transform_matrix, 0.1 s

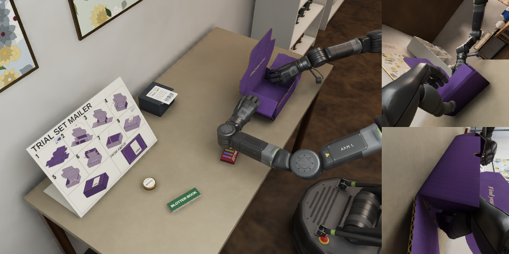R 584 -107 22, 78 -7 -62, 8 100 0, 0, tips 15 35 123, 21 47 124, 4 49 124, -13 47 122, -27 48 109. L 548 175 77, 15 -79 -60, 15 62 -77, 44, tips 15 -17 125, 21 -77 125, 4 -76 125, -13 -77 122, -27 -79 109. Base. Camera 170 1196 1089, 38 -57 -73, -83 -55 0
right matrix: -0.618 0.085 0.782 0.584 0.053 0.996 -0.066 -0.107 -0.785 0.001 -0.620 0.022; gripper: 0.000; thumb: 0.015 0.035 0.123; index: 0.021 0.047 0.124; middle: 0.004 0.049 0.124; ring: -0.013 0.047 0.122; little: -0.027 0.048 0.109
left matrix: -0.977 0.154 0.148 0.548 -0.022 0.615 -0.788 0.175 -0.213 -0.773 -0.598 0.077; gripper: 0.044; thumb: 0.015 -0.017 0.125; index: 0.021 -0.077 0.125; middle: 0.004 -0.076 0.125; ring: -0.013 -0.077 0.122; little: -0.027 -0.079 0.109
base: 0.000 0.000 0.000

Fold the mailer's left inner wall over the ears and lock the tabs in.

right matrix: -0.616 0.084 0.783 0.583 0.051 0.996 -0.066 -0.108 -0.786 0.000 -0.618 0.018; thumb: 0.016 0.056 0.114; index: 0.019 0.028 0.115; middle: 0.004 0.048 0.123; ring: -0.013 0.046 0.121; little: -0.027 0.047 0.109
left matrix: -0.978 0.152 0.144 0.547 -0.018 0.623 -0.782 0.147 -0.208 -0.767 -0.606 0.079; thumb: 0.015 -0.017 0.124
